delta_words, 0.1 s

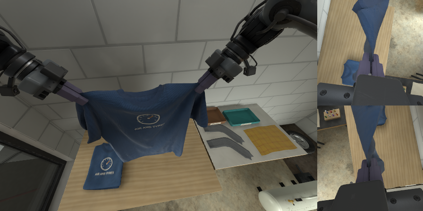R 143 248 305, -52 85 -7, -14 0 99, 6. L -244 247 250, 52 85 7, 14 0 -99, 6. Base. Head -8 48. Camera 1038, 0 74 67, 100 0 0

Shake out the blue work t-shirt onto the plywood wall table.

R right 0 close 6 L right 0 open 1 E500501
